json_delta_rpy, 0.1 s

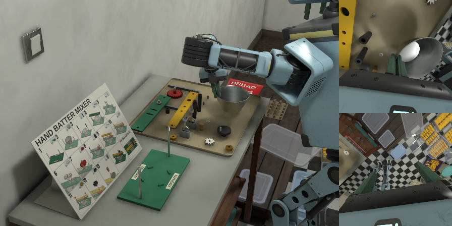R 383 -348 346, 0 0 -100, 0 -100 0, 110. L 414 234 114, -17 -15 -97, -75 -62 23, 4. Base. Camera -730 1453 1067, 65 -54 -53, -64 -77 1

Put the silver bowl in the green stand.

{"left": {"position": {"x": -11.5, "y": 14.9, "z": 6.9}, "rotation": {"roll": -0.1, "pitch": -0.1, "yaw": 7.0}, "grip": 0.00}}
